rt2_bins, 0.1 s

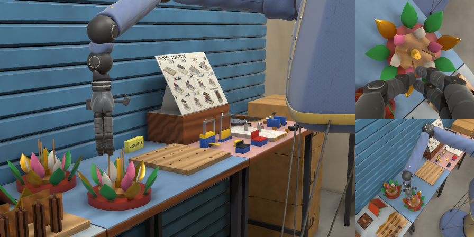R 721 19 146, -5 7 -100, -28 96 8, 0, tips 0 -8 176, 15 10 178, -15 7 177. Base. Camera 274 1370 503, 16 -97 -19, -99 -16 -1

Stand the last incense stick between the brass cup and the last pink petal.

0 128 127 126 127 126 128 255 128 128 128 128 128 128 128 128 128 128 128 128
